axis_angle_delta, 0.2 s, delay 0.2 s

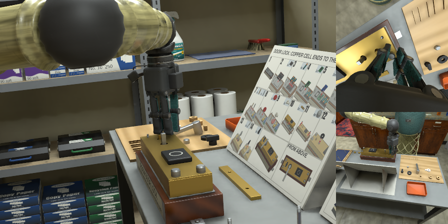R 639 -84 105, 0 0 -100, 63 77 0, 19. Camera 509 -1206 381, 12 97 -21, 99 -14 -8

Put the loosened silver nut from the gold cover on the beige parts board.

position: 0.1 -0.1 0.0; rotation: 0.00 0.00 -1.00 47.3
